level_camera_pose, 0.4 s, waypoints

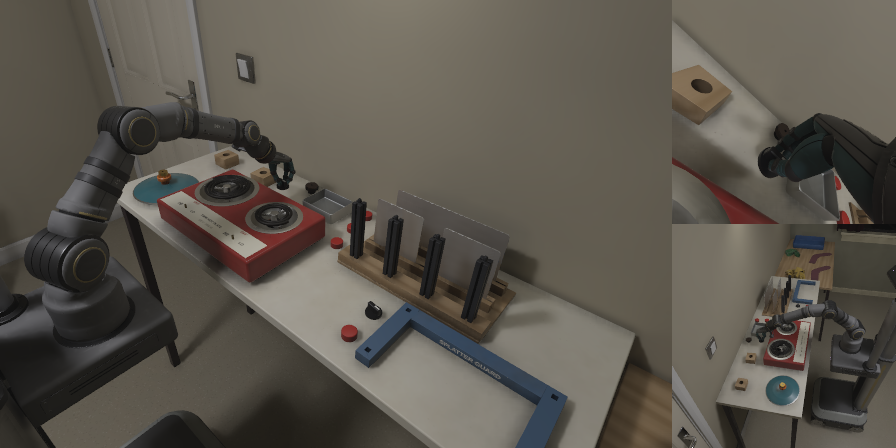R -147 592 1092, 5 100 3, 74 -5 67, 6, tips 13 30 104, 18 49 105, 4 49 106. Base. Camera 1543, 1 56 83, 100 -2 0
R463648523505600503574495567006t500500500i500500500m500500500 B500500500

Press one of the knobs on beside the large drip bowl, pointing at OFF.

R456631518502600503548496588000t501514495i500491497m500495498
